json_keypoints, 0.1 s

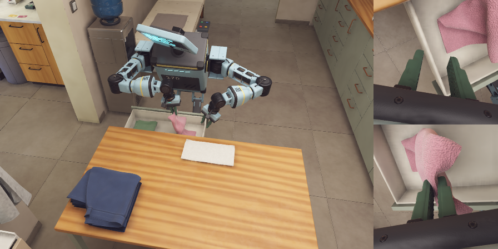R 405 21 884, -1 20 -98, 3 -98 -20, 8. L 422 219 838, 0 -32 -95, -51 -81 28, 35. Base. Camera 1671 326 2033, -71 -13 -69, -17 98 0
{"right": {"points": [406.7, -3.4, 1001.1, 404.8, 34.7, 886.5, 405.8, 7.6, 880.8]}, "left": {"points": [421.2, 257.5, 951.7, 407.3, 196.4, 845.7, 435.7, 241.2, 830.5]}, "base": [0.0, 0.0, 0.000]}

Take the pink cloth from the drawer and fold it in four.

{"right": {"points": [406.5, -9.7, 1030.3, 405.2, 25.8, 915.1, 406.2, 2.2, 910.3]}, "left": {"points": [427.1, 265.2, 966.5, 413.4, 206.2, 858.6, 442.0, 257.1, 843.9]}, "base": [0.1, -0.1, 0.000]}
